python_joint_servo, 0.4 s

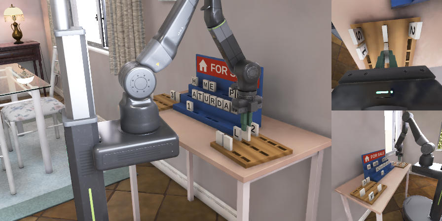R joints 1 45 105 0 29 -100, 466 -69 867, 0 0 -100, 99 15 0, 11. Torso joints 512. Base. Camera -203 -1191 1391, 28 90 -33, 95 -31 -5
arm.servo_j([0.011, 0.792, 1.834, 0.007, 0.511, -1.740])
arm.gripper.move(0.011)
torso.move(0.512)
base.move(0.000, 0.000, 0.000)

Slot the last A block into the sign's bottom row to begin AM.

arm.servo_j([-0.021, 0.674, 1.834, -0.042, 0.632, -1.315])
arm.gripper.move(0.000)
